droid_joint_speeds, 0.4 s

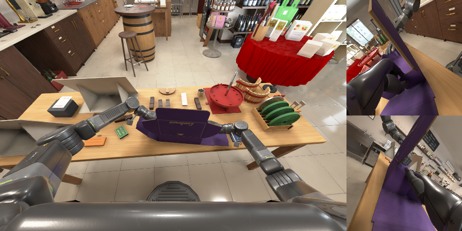R joints 19 33 -25 66 115 -70 -94, 429 -179 814, 6 58 -81, 23 78 58, 26, tips 54 105 73, 27 140 101, 4 153 102, -18 145 97, -39 123 85. L joints 52 33 -69 72 111 -63 -74, 440 82 857, -12 -20 -97, 8 97 -21, 0, tips 15 -42 123, 17 -52 126, 6 -45 63, -10 -43 56, -22 -42 51. Torso joints 378. Base. Head 0 52. Camera 66 0 1464, 62 0 -78, 0 -100 0

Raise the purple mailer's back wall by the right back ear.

[0.00, 0.00, 0.00, 0.00, 0.00, 0.00, 0.00, 0.71, 0.001, -0.001, 0.006, 0.000, 0.000, 0.000, 0.000, 0.000, 0.000, 0.000, 0.000, 0.000, -0.003, -0.001, 0.003, 0.00, 0.01, 0.00, 0.01, 0.00, 0.00, 0.00, 1.00, 0.000, 0.000, 0.000, 0.000, 0.000, 0.000, 0.000, 0.000, 0.000, 0.000, 0.000, 0.000, 0.000, 0.000, 0.000, 0.000, 0.000, 0.000, 0.000, 0.00, 0.00]
